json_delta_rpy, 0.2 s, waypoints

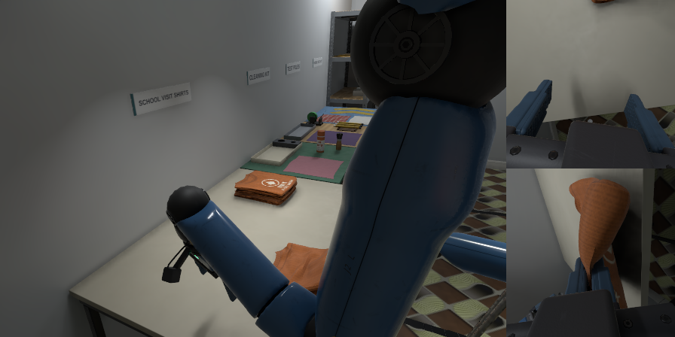R 419 -50 85, 71 52 -47, -38 -28 -88, 9. L 443 272 141, 14 -25 -96, -96 -27 -7, 94. Base. Camera -71 446 619, 82 -43 -37, -47 -88 -3

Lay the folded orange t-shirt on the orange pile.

{"right": {"position": {"x": 9.0, "y": 5.0, "z": 19.9}, "rotation": {"roll": -3.8, "pitch": 5.5, "yaw": -0.2}, "grip": 0.06}, "left": {"position": {"x": 0.2, "y": 0.1, "z": -0.1}}}
